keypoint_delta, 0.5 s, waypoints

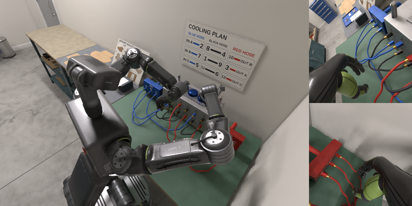R 322 679 516, -8 99 11, 68 13 -72, 30, tips 15 24 125, 24 69 125, 6 69 126, -10 40 66, -21 39 59. L 81 711 671, 12 99 -8, 76 -14 -64, 30, tips 15 -24 125, 24 -69 125, 6 -69 126, -10 -40 66, -21 -39 59. Base. Camera 922, 1 70 71, 100 -2 0

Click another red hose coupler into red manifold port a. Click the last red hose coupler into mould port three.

R497490496495499502501501496t500500500i500500500m500500500r500500500l500500500 L482494481500499493493501499t500500500i500500500m500500499r500500500l499500499 B500500500
